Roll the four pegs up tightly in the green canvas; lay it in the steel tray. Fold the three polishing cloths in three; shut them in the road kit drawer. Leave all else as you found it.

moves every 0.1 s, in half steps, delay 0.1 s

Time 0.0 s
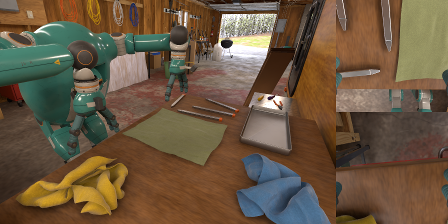C524 R447572366501600500553500585126t500425646i512574647m488574647e380524332 L510562440500600501447501415126t500575645i512426647m488426647e512513514

hold
R500494500 L500494500
R500482500e499494503 L500480500e497494499
R502464499499500498500e499484506 L500464500499500498500e494480499
R502452499e497470507 L500450500e493466500
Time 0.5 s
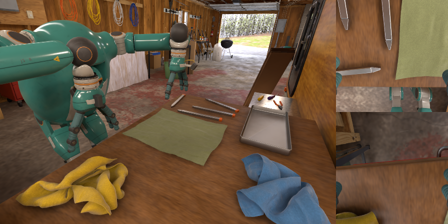C524 R447571366501600500553500585126t500425646i512574647m488574647e380523333 L509559440500600501447501415126t500575645i512426647m488426647e511512513

R500448500499500498500e498466508 L498446501499500498500e492462498
R500446500e497462509 L500446500e490458500
R500454500e497460509 L500454500e487456499
R500456500e495458511 L500458500e486454500
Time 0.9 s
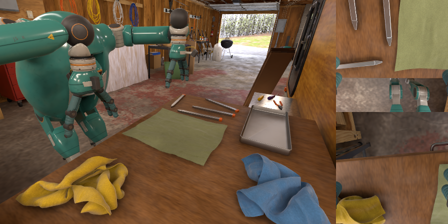C524 R447557366503600499553500585126t500425646i512574647m488574647e380516334 L510546440502600499447500415126t500575645i512426647m488426647e509504514

R500456500499500498500e494458512 L500456500e484452501
R500458500e492460513 L500458500499500498500e482454502
R500464500e491462516 L500464500e480456502
R500462500e491460518 L500462500e476452500
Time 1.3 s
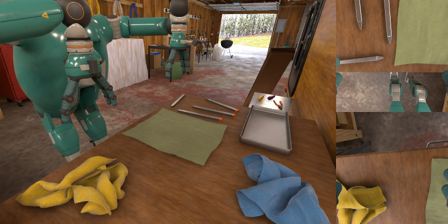C524 R447549366503600498553500585126t500425646i512574647m488574647e379506337 L510538440502600499447500415126t500575645i512426647m488426647e506493514

R498464501e490462521 L500464500501500502500e472452498
R498478501501500502500e491470526 L500478500e469460497
R498496501502500503500e494482526 L500498500502500503500e471474496
R500510500502500503500e499500516 L500512500502500503500
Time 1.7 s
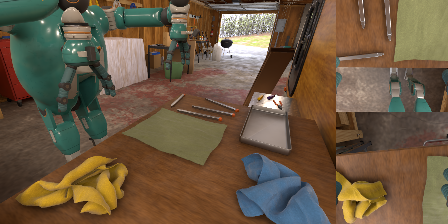C524 R447541366503600499553500585126t500425646i512574647m488574647e377498341 L509530440501600500447500415126t500575645i512426647m488426647e500483513

R500512500 L500514500
R500504500501500502500
hold
hold
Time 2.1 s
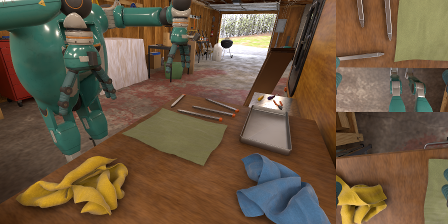C524 R447543366500600500553500585126t500425646i512574647m488574647e376499343 L510532440500600501447500415126t500575645i512426647m488426647e498483513

E500496
E500479
E500456
E500442
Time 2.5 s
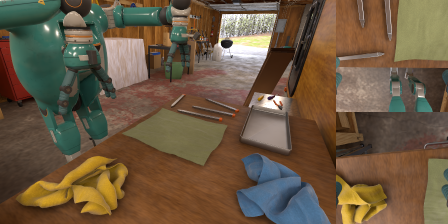C524 R447543366501600500553500585126t500425646i512574647m488574647e376499343 L510532440500600500447500415126t500575645i512426647m488426647e498483513

E499449
hold
hold
hold
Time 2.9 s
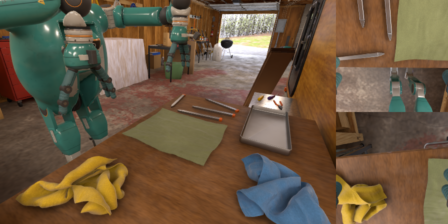C524 R447543366501600500553500585126t500425646i512574647m488574647e376498343 L510532440500600500447500415126t500575645i512426647m488426647e498483513

hold
hold
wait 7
B503500500
B512500500
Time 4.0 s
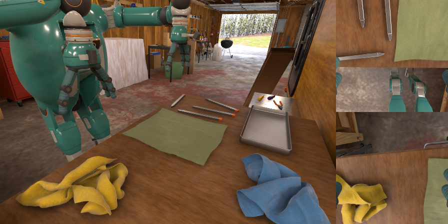C524 R447543366501600500553500585126t500425646i512574647m488574647e376498343 L510532440500600500447500415126t500575645i512426647m488426647e498482513

B525500500
B538500500
B549500500
B557500500
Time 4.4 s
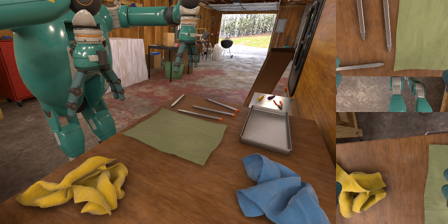C524 R457542360501600500553500585126t500425646i512574647m488574647e385498338 L520532434500600500447500415126t500575645i512426647m488426647e506482508

B560500500
B560500500
B557500500
B550500500
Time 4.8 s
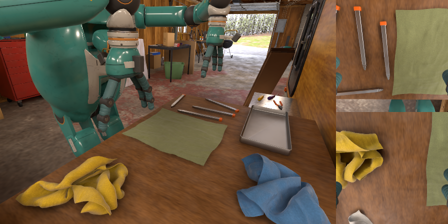C524 R480543345501600500553500585126t500425646i512574647m488574647e407498325 L543532420500600500447500415126t500575645i512426647m488426647e528482494

B540500500
B529500500
B515500500
hold
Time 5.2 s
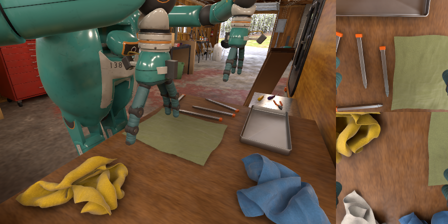C524 R494543337501600500553500585126t500425646i512574647m488574647e422498315 L557532411500600501447500415126t500575645i512426647m488426647e544482485

hold
hold
hold
hold
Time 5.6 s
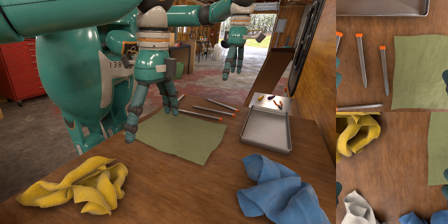C524 R493542337501600500553500585126t500425646i512574647m488574647e423498315 L556531412500600500447500415126t500575645i512426647m488426647e544482484

hold
hold
hold
hold
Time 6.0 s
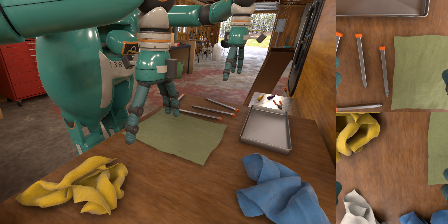C524 R494542337501600500553500585126t500425646i512574647m488574647e423498315 L556531411500600500447500415126t500575645i512426647m488426647e545482484

hold
E501508
E504532
E507565
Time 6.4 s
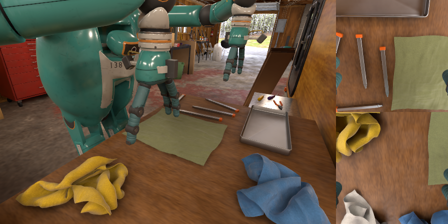C524 R494543337501600500553500585126t500425646i512574647m488574647e423498315 L556532411500600500447500415126t500575645i512426647m488426647e545482484

E509591
E509600
E508587
E505556
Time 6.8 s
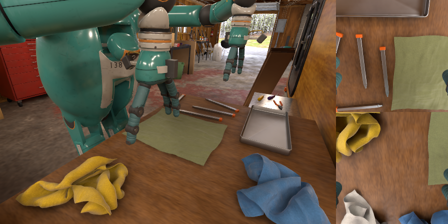C524 R494543337501600500553500585126t500425646i512574647m488574647e423498315 L556532411500600500447500415126t500575645i512426647m488426647e545482484

hold
hold
hold
hold
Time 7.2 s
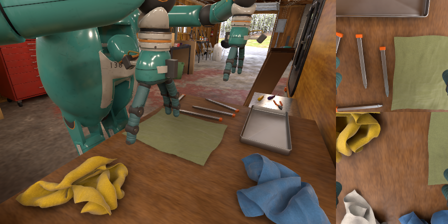C524 R494543337501600500553500585126t500425646i512574647m488574647e423498315 L556532411500600500447500415126t500575645i512426647m488426647e545482484

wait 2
L497504502t500496500i500504500m500504500
L495508503t500488500i500512500m500512500
L494512506500498500500t500488500i500512500m500512500
L491514508t500490500i500511500m500511500
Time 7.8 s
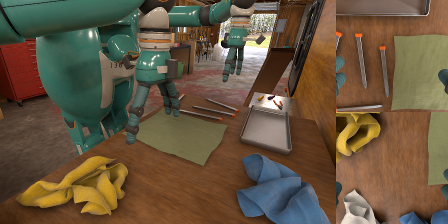C524 R494543337501600500553500585126t500425646i512574647m488574647e423498315 L555533412500600500447500415115t500567646i512435647m488435647e545483485

L489516509500498500500t500493500i500511500m500511500
L489518509t500495500i500511500m500511500
L487522510500498500500t500495500i500511500m500511500
L486524511500498500500t500494500i500511500m500511500
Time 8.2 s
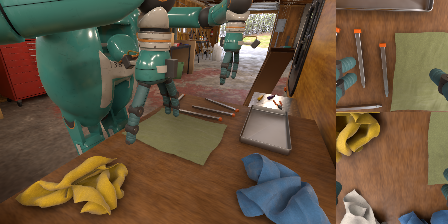C524 R494543337501600500553500585126t500425646i512574647m488574647e423498315 L553536414500600500449500414093t500558646i512448647m488448647e545485487

L487524513500498500500t500492500i500511500m500511500
L487524513500498500500t500491500i500511500m500511500
L485526514500496500500t500491500i500512500m500512500
L483528515t500491500i500512500m500512500
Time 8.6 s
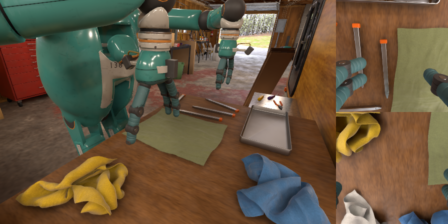C524 R494543337501600500553500585126t500425646i512574647m488574647e423498315 L550542417500600500450501413071t500549646i512461647m488461647e545487490

L482528516500496500500t500491500i500512500m500512500
L482528513t500491500i500507500m500507500
L483530515500498500500t500489500i500506500m500506500
L483530515498496501500t500488500i500505500m500505500
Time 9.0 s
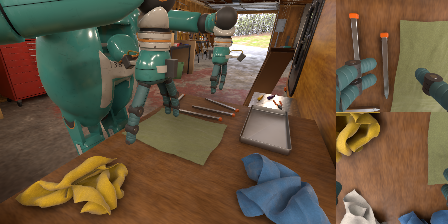C524 R494542337501600500553500585126t500425646i512574647m488574647e423498315 L546548420501600500452501412048t500538646i512473647m488473647e545490494

L483528515i500501500m500501500
L483528515500498500500t500492498i500508498m500508498
L483528515501498502500t500496500i500501500m500501500
L482528513500496500500t500493498i500505499m500505499
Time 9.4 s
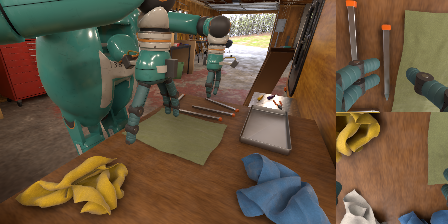C524 R494542337501600500553500585126t500425646i512574647m488574647e423498315 L542555423500600500454500411030t500526645i512479646m488479646e545493497

L484526512500496500500t500499500i500498500m500498500
L484524512i500498500m500498500
L486524511500498500500
L487524510
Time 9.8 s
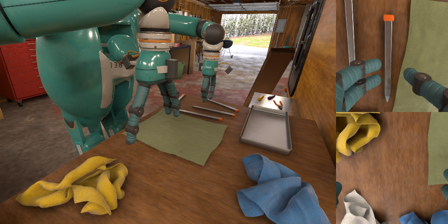C524 R494543337501600500553500585126t500425646i512574647m488574647e423498315 L539559426500600500456500410028t500523645i512478646m488478646e544496500

L489520512500498500500
L490516511500498500500
L491516508
L492514505500498500500
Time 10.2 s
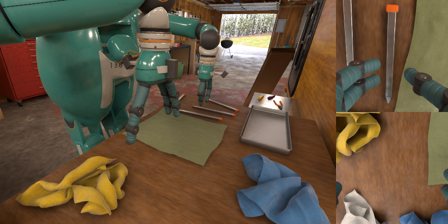C524 R494542337501600500553500585126t500425646i512574647m488574647e423498315 L537564428500600500458500409030t500524645i512477646m488477646e544499502

L493510504
L496508505
hold
hold
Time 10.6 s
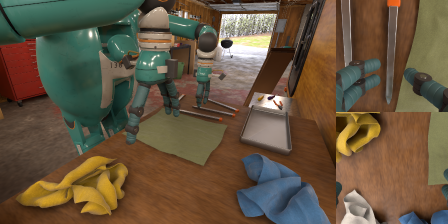C524 R494543337501600500553500585126t500425646i512574647m488574647e423498315 L535567429500600500458500409030t500524645i512477646m488477646e543500503

L500500500
hold
L500504500
L500520500
L500536500
L502544499
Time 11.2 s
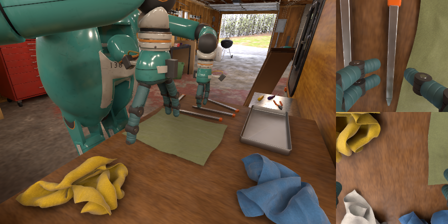C524 R494542337501600500553500585126t500425646i512574647m488574647e423498315 L535568429500600500458500409030t500524645i512477646m488477646e543501503

L501540497
L499526498
L500508500
hold
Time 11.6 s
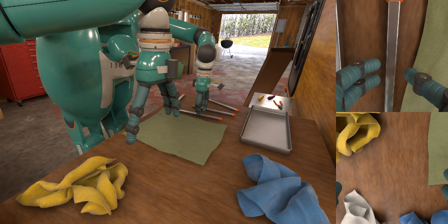C524 R494543337501600500553500585126t500425646i512574647m488574647e423498315 L535576429500600500458500409030t500524645i512477646m488477646e542505502

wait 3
L500502500
L500504500
L500504500
L500504500
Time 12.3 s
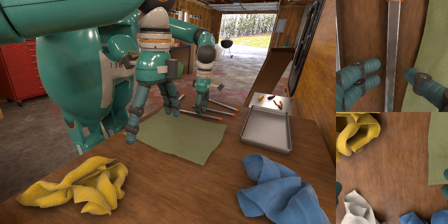C524 R494543337501600500553500585126t500425646i512574647m488574647e423498315 L535577429500600500458500409030t500524645i512477646m488477646e542505502

L500504500
L500506500
L500506500
L500506500
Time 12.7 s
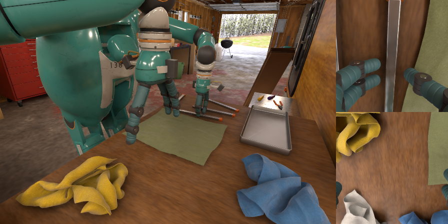C524 R494543337501600500553500585126t500425646i512574647m488574647e423498315 L535578429500600500458500409030t500524645i512477646m488477646e542506502

L500506500
L500506500
L500506500
L500506500
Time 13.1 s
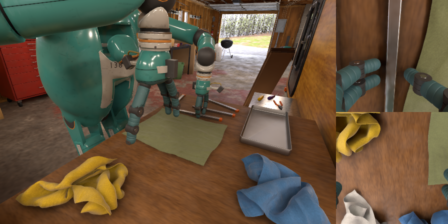C524 R494543337501600500553500585126t500425646i512574647m488574647e423498315 L535579429500600500458500409030t500524645i512477646m488477646e542507502

L500506500
L500500500
hold
Li500499501m500499501
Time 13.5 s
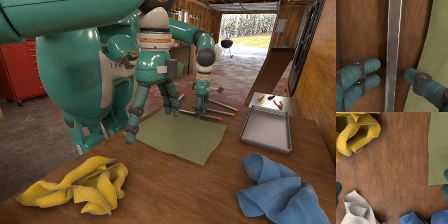C524 R494543337501600500553500585126t500425646i512574647m488574647e423498315 L535580429500600500458500409030t500524645i512477646m488477646e542507502

hold
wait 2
Lt500496500i500505500m500505500
hold
Lt500496500i500506500m500505500
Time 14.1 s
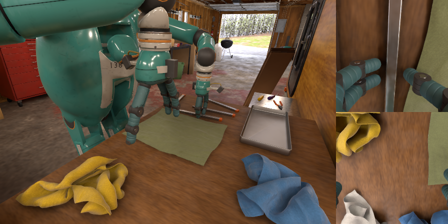C524 R494543337501600500553500585126t500425646i512574647m488574647e423498315 L535579429500600500458500409026t500522645i512479647m488479647e542507502

Lt500496500i500506500m500505500
Lt500496500i500505500m500505500
Lt500496500i500506500m500505500
Lt500496501i500506500m500505500
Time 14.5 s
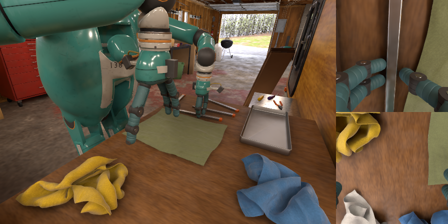C524 R494543337501600500553500585126t500425646i512574647m488574647e423498315 L535579429500600500458500409017t500518645i512484647m488484647e542507502

Lt500496501i500506500m500505500
Lt500501500i500501500m500506500
L499502498t500496498i500504498m500503498
Lt500490495i500508496m500506496
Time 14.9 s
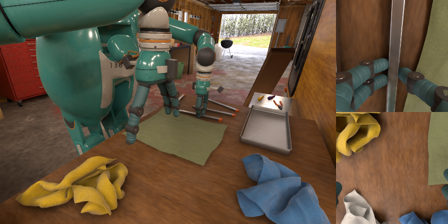C524 R494542337501600500553500585126t500425646i512574647m488574647e423498315 L535579429500600500458500409012t500517646i512488647m488488647e542507502

Lt500484493i500511495m500509495
Lt500484493m500510496
Li500511496
hold
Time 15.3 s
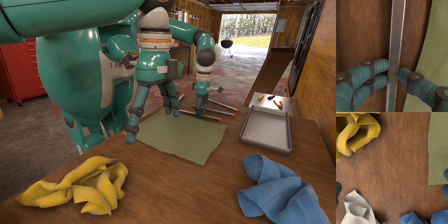C524 R494543337501600500553500585126t500425646i512574647m488574647e423498315 L535580429500600500458500409009t500515645i512489646m488488646e542507502

hold
L500492500m500511496
L501482497
L502472496
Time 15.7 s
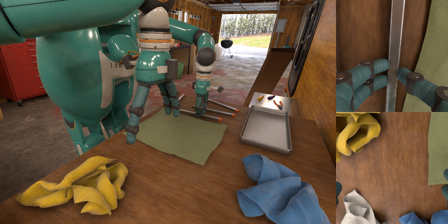C524 R494543337501600500553500585126t500425646i512574647m488574647e423498315 L535578429500600500458500409009t500514645i512489647m488488646e542507502

L501470497
L501474497
L501480497
L501488497
